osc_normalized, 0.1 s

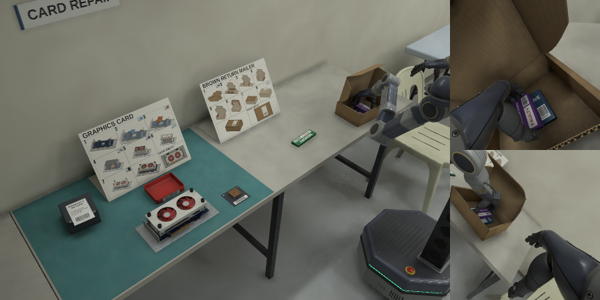R 367 -323 970, 22 6 -97, 94 26 23, 96, tips 15 -12 123, 21 106 124, 4 106 125, -13 106 122, -28 105 102. L 518 -70 835, 0 0 -100, -100 8 0, 74, tips 15 0 124, 20 -89 126, 4 -89 125, -13 -89 122, -27 -83 111. Base. Camera -362 1643 1988, 59 -50 -63, -65 -76 0

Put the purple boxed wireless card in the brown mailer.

[0.000, 0.000, 0.000, 0.000, 0.000, 0.000, -1.00, 0.000, 0.000, 0.000, 0.000, 0.000, 0.000, 0.000, 0.000, 0.000, 0.000, 0.000, 0.000, 0.000, 0.000, 0.000, 0.000, 0.000, 0.000, 0.000, 0.000, 0.000, -0.24, -0.001, 0.047, 0.009, -0.004, -0.027, 0.006, -0.001, -0.016, 0.003, 0.000, 0.000, 0.000, 0.001, 0.001, 0.006, 0.000, 0.000, 0.000]
